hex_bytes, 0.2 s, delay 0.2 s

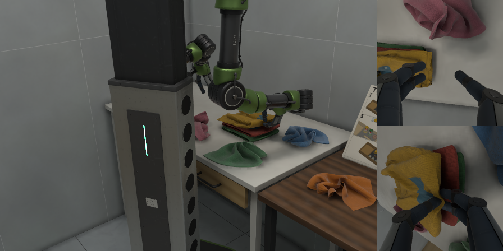R 303 629 1512, -33 83 45, 49 56 -67, 0, tips 0 -6 142, 12 8 145, -12 7 144. L 60 527 1659, 21 98 4, -55 8 83, 50, tips 0 35 146, 12 -33 147, -12 -33 147. Base. Camera 1479, -2 38 92, 100 5 0

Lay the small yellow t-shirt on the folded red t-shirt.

7FE833800800800800FFF8008008008008008008008008008008008008008008009AF800800800800800800800800800800800800
